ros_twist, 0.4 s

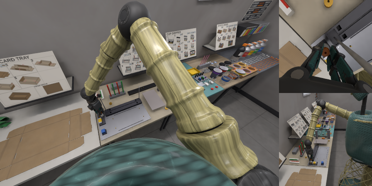R 581 231 84, 0 -1 -100, -66 -75 1, 20. Base. Head -11 48. Camera 127 -15 760, 65 -13 -75, -19 -98 0

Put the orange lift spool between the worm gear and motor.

twist: {linear: {x: 0.001, y: 0.002, z: -0.023}, angular: {x: 0.00, y: 0.00, z: 0.00}}
gripper: {position: 0.012}
cmd_vel: {linear: {x: 0.000, y: 0.000}, angular: {z: 0.000}}
head: {pan: 0.00, tilt: 0.00}
